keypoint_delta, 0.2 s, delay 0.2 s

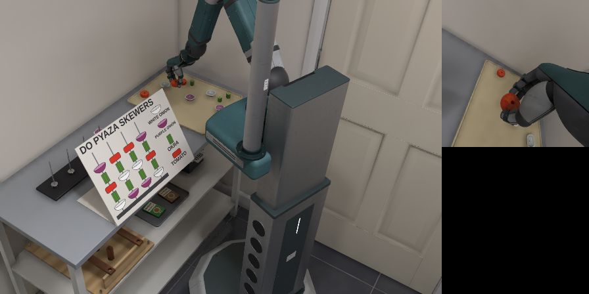R -124 1172 1715, 0 100 0, -62 0 79, 32, tips 15 22 124, 21 69 125, 4 69 125. Base. Camera 1345, 3 66 75, 100 -5 0

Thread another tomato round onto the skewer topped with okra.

R420477454496500517505500485t501510498i500494498m500497499 B500500500
